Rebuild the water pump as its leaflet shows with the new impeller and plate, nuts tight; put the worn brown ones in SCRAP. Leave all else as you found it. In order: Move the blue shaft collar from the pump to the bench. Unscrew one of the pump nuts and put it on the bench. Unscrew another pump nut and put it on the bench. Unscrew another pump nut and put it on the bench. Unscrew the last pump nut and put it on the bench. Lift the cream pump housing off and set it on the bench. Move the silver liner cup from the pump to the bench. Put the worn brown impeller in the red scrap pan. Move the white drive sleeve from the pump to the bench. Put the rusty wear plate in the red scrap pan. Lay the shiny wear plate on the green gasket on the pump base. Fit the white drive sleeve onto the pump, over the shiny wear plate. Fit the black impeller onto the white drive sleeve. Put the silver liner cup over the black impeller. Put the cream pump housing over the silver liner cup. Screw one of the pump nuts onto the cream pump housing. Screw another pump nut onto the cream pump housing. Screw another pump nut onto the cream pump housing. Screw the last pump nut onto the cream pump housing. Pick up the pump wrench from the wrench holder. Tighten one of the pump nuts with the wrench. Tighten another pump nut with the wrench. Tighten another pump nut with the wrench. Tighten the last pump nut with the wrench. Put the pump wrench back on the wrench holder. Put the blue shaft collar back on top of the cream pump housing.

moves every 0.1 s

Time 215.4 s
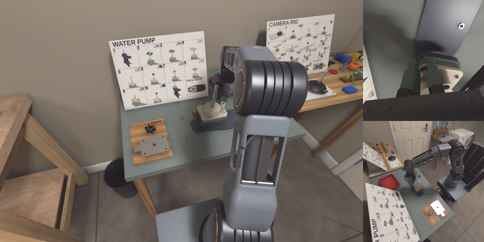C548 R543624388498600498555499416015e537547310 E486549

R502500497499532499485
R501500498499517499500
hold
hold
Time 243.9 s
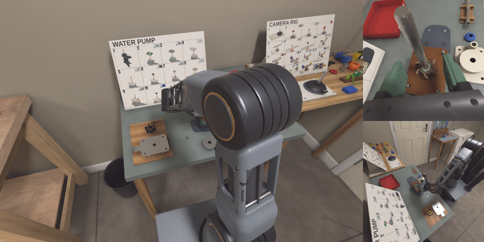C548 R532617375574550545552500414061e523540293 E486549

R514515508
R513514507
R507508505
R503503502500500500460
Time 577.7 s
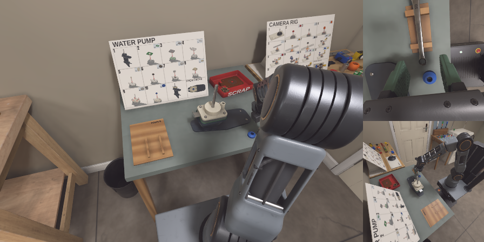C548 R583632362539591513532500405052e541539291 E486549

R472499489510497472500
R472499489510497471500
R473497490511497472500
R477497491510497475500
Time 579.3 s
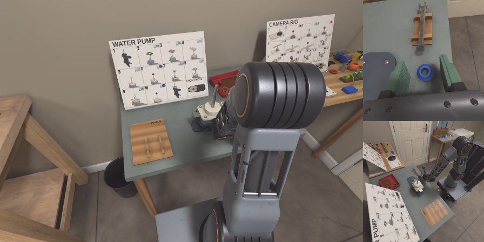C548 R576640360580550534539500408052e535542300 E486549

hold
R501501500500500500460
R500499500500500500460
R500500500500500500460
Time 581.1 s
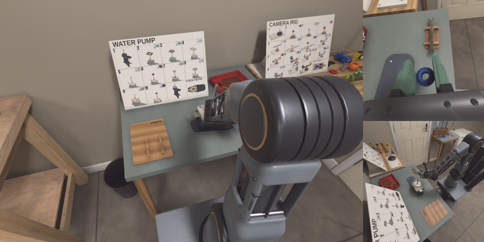C548 R565618361580550534539500408030e533537284 E486549

R458458503
R457457504500500499500
R457457504
R457459506
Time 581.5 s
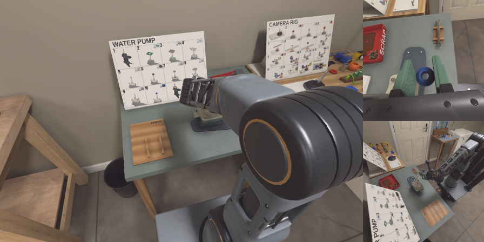C548 R547600362580550534539500408030e532536276 E486549

R457460509
R457466516
R459473522
R467483523
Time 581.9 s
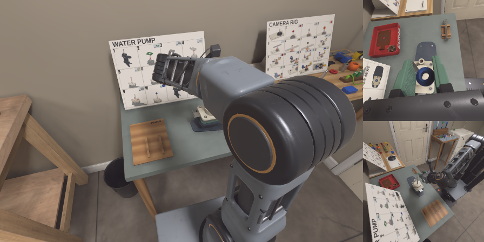C548 R530587369580550533539500408030e528536280 E486549

R477490519
R489495511
hold
R500500501
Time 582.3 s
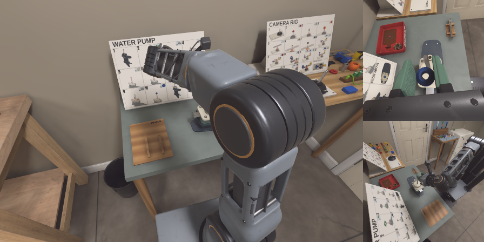C548 R525585373580550534539500408030e525538285 E486549

hold
R502500501
R514500505
R526501509
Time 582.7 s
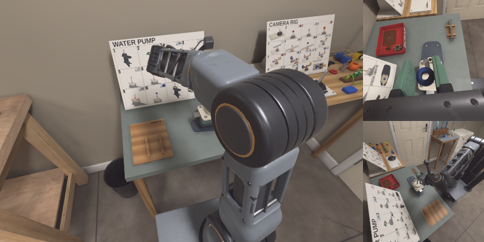C548 R529585374580550534539500408030e525538286 E486549

R527505510
R519509507
R509511504
R503510501
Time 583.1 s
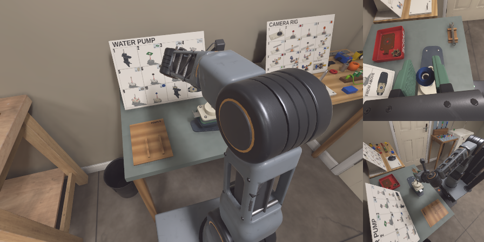C548 R536589377580550534539500408030e527538286 E486549

R500506500
hold
hold
hold
R500512500
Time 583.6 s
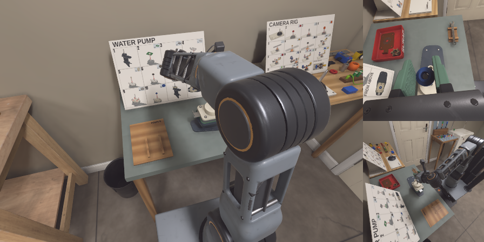C548 R536590377580550534539500408030e527538287 E486549

R500526500
R500537501
R500540501
R500537501
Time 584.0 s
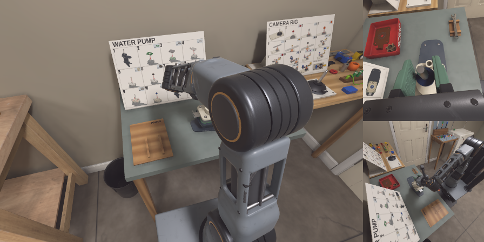C548 R536603377580550534539500408030e524539292 E486549

R501533501
R501525501
R500518501
R500510501
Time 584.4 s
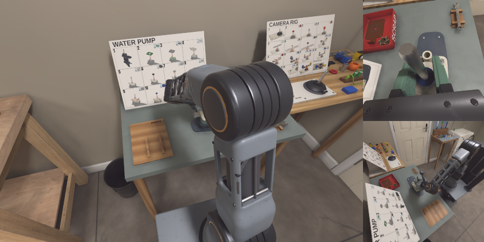C548 R536614377580550534539500408030e522541297 E486549

hold
hold
R501501501
R501502501
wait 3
R500501501499500500522
hold
hold
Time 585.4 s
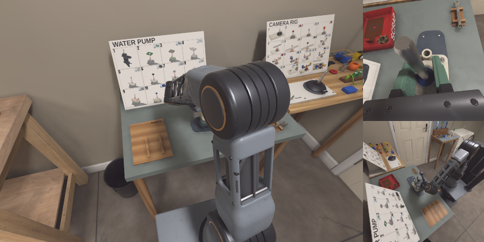C548 R536615377580550534539500408030e522542298 E486549

hold
R501499500
hold
hold
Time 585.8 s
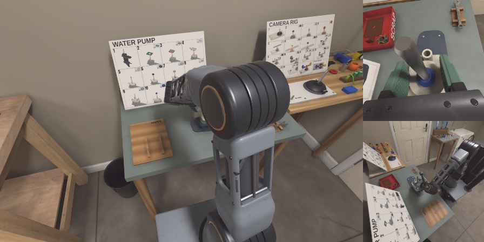C548 R536615377580550534539499408052e522542297 E486549

hold
R490490496
R480481492500500500540
R472474489501500500540
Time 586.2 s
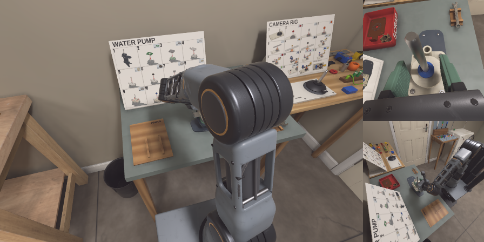C548 R531610375580550534539500408052e522541295 E486549

R470472488500500500540
R465465485500500500540
R461460483500500500540
R465464485
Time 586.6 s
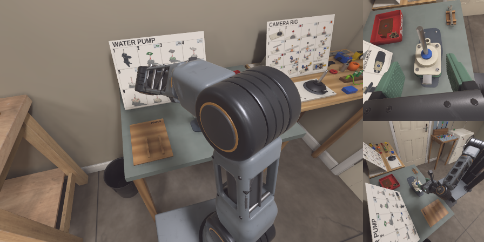C548 R516595369580550534539500408076e521539289 E486549

R474474490
R487487495
hold
R500499500
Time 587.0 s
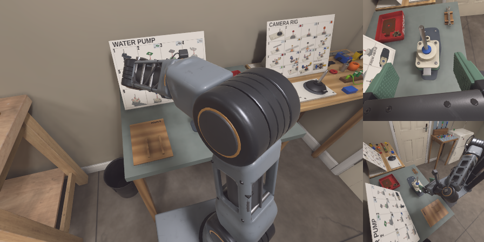C548 R511590367580550534539500408093e520539287 E486549

hold
hold
hold
hold
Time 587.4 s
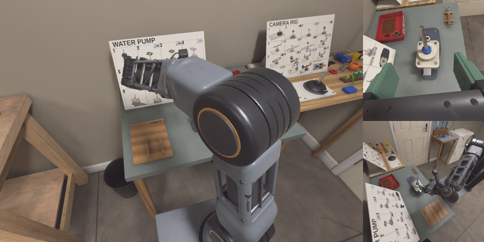C548 R511590367580550534539500408093e520539287 E486549

hold
hold
hold
hold
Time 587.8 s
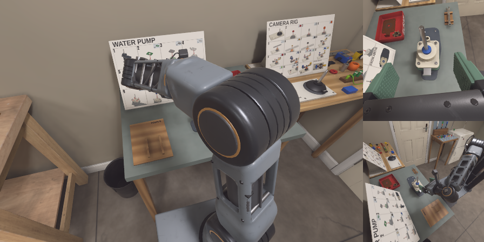C548 R511590367580550534539500408093e520539287 E486549

done
